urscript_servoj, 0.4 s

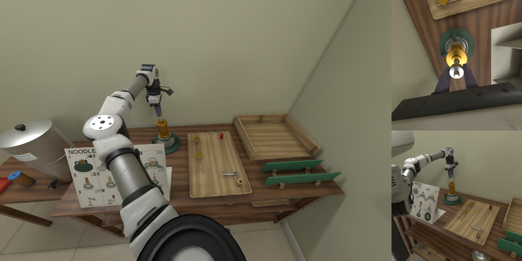R joints -43 100 91 56 81 95 75, 880 161 266, 0 0 -100, -100 -1 0, 29. Torso joints 667. Base. Camera 252 -6 703, 73 -5 -69, -7 -100 0
servoj([-0.7440, 1.7534, 1.5859, 0.9850, 1.4112, 1.6598, 1.3176])
rq_move(187)
set_torso([0.667])
set_base([0.000, 0.000, 0.0000])

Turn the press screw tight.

servoj([-0.7448, 1.7350, 1.5589, 0.9900, 1.4410, 1.6703, 2.2422])
rq_move(201)
set_base([0.000, 0.000, -0.0001])
